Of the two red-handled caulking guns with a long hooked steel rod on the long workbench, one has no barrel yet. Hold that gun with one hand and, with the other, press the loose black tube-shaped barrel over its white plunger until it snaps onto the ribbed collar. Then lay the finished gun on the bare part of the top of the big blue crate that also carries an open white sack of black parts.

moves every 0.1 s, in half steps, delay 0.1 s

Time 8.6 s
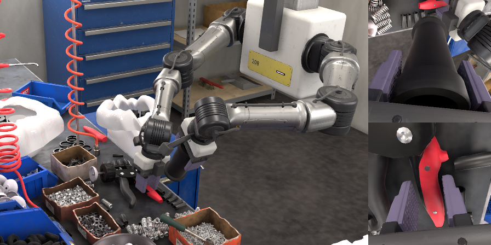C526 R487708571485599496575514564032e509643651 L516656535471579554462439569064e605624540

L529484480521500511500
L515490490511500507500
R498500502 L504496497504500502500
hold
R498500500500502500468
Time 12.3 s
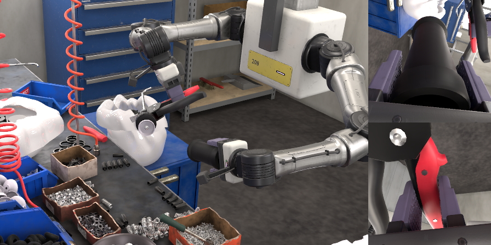C526 R509645597545589492473522594023e479624680 L533658539455528585486404525064e627643539

R519480527493466489500 L523504509523500511500e521542511
R519482527494464487500 L521506509521500511500e521542513
R519484527494466487500 L519504507519500510500e517538512
R517486522495472491500 L517504506517500508500e513532510
R512488518497478494500 L514502504513500508500e511526509
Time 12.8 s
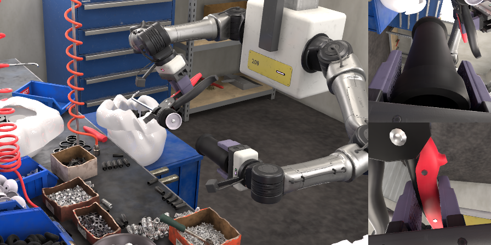C526 R514641604556583502449532580023e479626680 L539659541453509588496400508064e631652542

R507492509 L508502503507500505500
R502496502498494500500
R498498500
hold
hold
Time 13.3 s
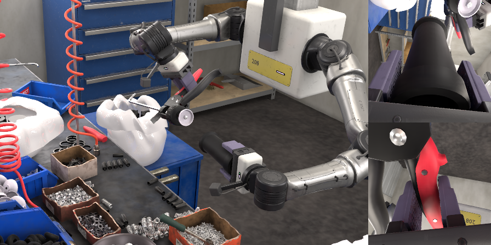C526 R516640606557582506444534575023e479627680 L541660542453503588499400503064e632654543

hold
L482476496e480506501
L463452491500498500500e459510505
L447436489498496500500e443510505
L445436491e441504506
L456448494e451496504
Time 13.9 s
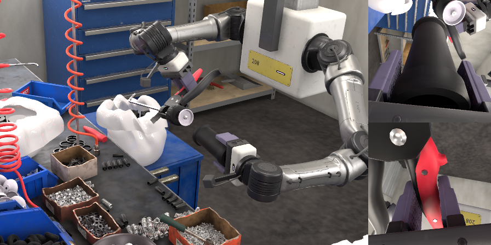C526 R516640606557582506444534575023e479627680 L533650540452504588498400504064e622656544

L470464500500498500500e467492502
L481484508
L486494516
L487500521
L489500519
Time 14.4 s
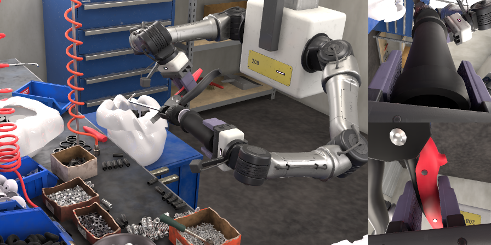C526 R516640606557582506444534575023e479627680 L526644542451504587498400504064e618655544

L492502515
L493502511
L493500509
L495498507
L497496506
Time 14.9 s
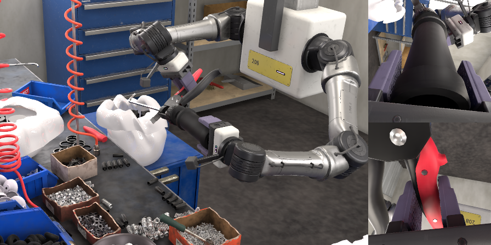C526 R516640606557582506444534575023e479627680 L524644545451504587498400504064e617656545

L500494502
L500492502
L498492502
L496492503498500498500
L495494507496500498500
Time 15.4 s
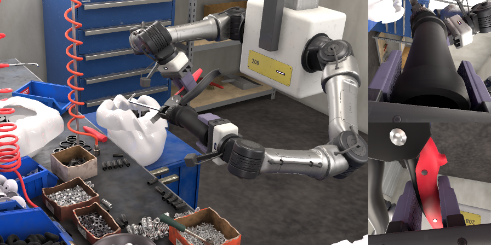C526 R516640606557582506444534575023e479627680 L524643546451505587498400504064e617656544

L494492511491500495500
L494494511489500494500
L495494505
hold
L498498502500500500500
